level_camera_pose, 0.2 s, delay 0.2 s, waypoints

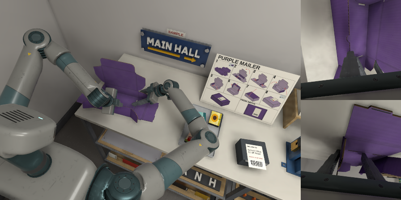R -83 906 699, -77 62 14, -20 -2 -98, 69. L -165 852 618, 22 85 47, 14 -51 85, 0. Base. Camera 924, 1 79 61, 100 -1 0
R479726425423562514480498402069 L459713405522585547514449585000 B500500500

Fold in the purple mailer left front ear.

R479730424425565513482500402067 L439713395526596508500492600000
